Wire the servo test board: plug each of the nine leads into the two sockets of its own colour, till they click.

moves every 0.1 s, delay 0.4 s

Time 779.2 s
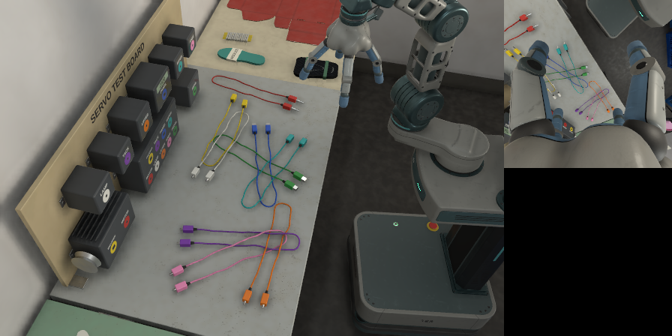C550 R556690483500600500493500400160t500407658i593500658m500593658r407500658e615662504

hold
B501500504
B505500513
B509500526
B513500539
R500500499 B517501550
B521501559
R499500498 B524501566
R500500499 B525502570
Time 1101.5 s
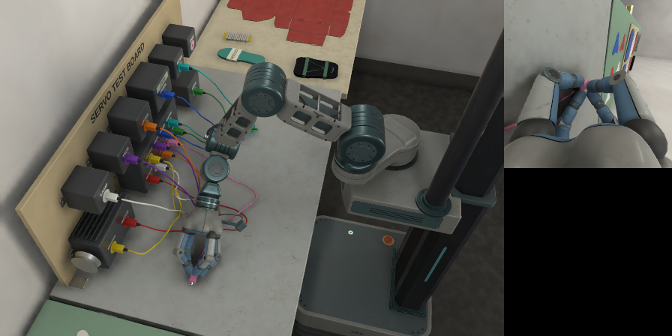C550 R464772393480554418423440479013t500478655i510500650m500510650r481500654e508680458

R502480506
R501488503
hold
hold
Rt500513494i492500495r517499491
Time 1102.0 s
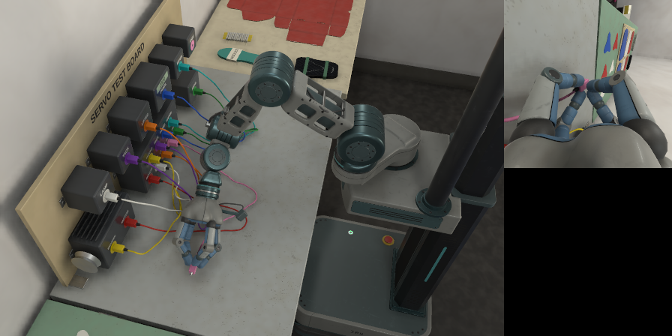C550 R465761396480554418423440480013t500478655i510500650m500510650r481500654e513671460

R501499502r517499491
R504495510500503500500r517499491
R509490519502507500500r517499491
R513485528503509499500r517498491
R516483533503510499500t500515493i490500494m500489494r520498489e534473508
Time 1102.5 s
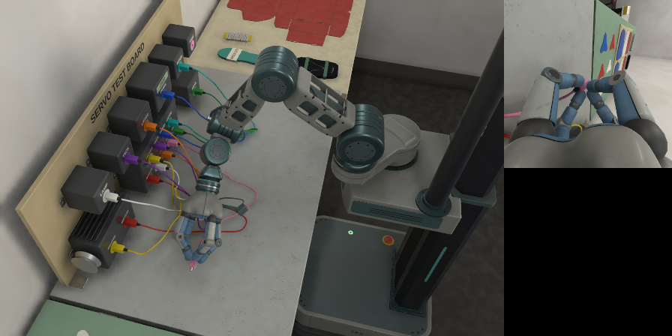C550 R465759396481554418423440479013t500478655i510500650m500510650r481500654e513670460

R516483536503511498500t500518490i485500490m500484490r525498485
R517482535504512498500t500522487i480500485m500480485r530498480
R517482536504512498500t500525485i476500481m500476481r534498476
R517482537503511498500t500528482i473500477m500473477r537499471
R516482537503511498500t500531479i470500472m500470472r541499466e539484496
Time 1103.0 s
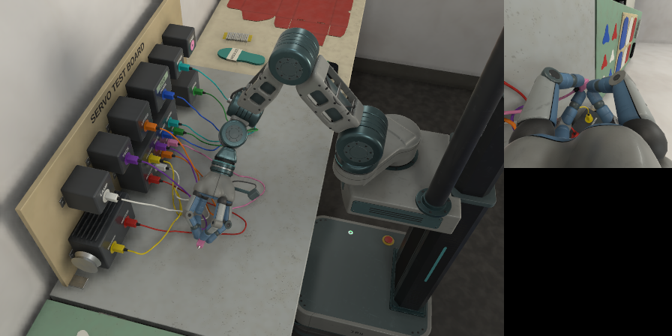C550 R471752411468557425419442490012t500478655i509500650m500509650r482500654e527659464

R515482537503511497500r540498466e540488490
R514483537503512497500t500530479i470500473m500470473r540498466e537491488
R511485540502512498500r540498466e531494492
R509486544501513499500r540498466e526497495
R508486548501514499500r540498466e521498498
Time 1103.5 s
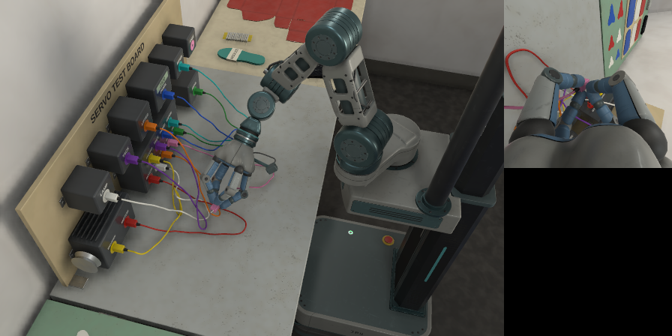C550 R480742431455563437417445505010t500479654i508500649m500508649r483500654e548648463

R504487554500516500500r540498466
R501489560499517501500r540498466
R499491563499518501500r540498466
R498491564499518501500r540498466
R498491563499518502500t501526483i475500479m500475479r535498473
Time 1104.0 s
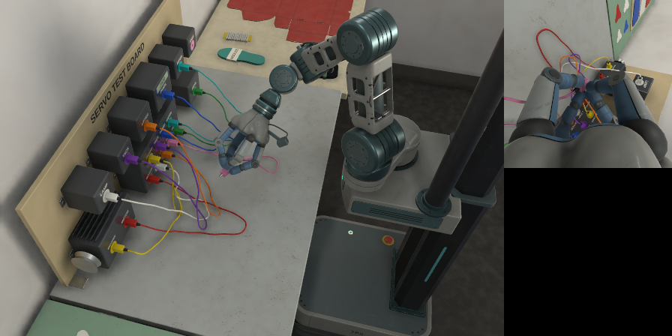C550 R485735455441565451420446525010t500479654i508500649m500508649r483500654e561646461

R498491563499518503500t501521488i481500486m500481486r529497481
R498491563499518503500t501516492i488500492m500488492r522497487
R498491562499518502500t501512494i494500496m500494496r515497492
R498491562500518502500i493500496m500493496r516496491
R498491562500518503500t501513494r516496491
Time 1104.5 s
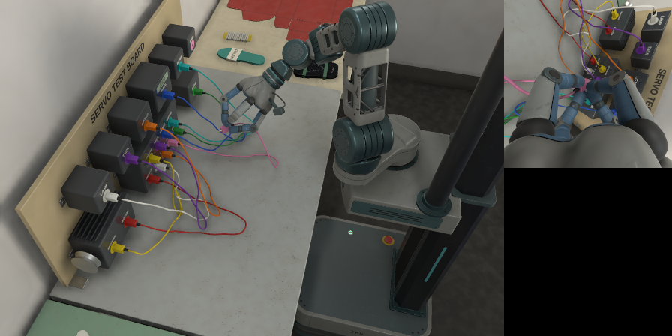C550 R484730486428562470432445548011t500479654i508500649m500508649r483500654e561646467

R498491562500518503500t501517491i487500492m500487492r522496487
R498492562500518503500t501521488i482500487m500482487r527496482
R498491561500518503500t501524486i478500483m500478483r531497478
R497491560501518502500t501527483i474500479m500474479r535497473
R494493553501516502500t501530480i471500474m500471474r539497468
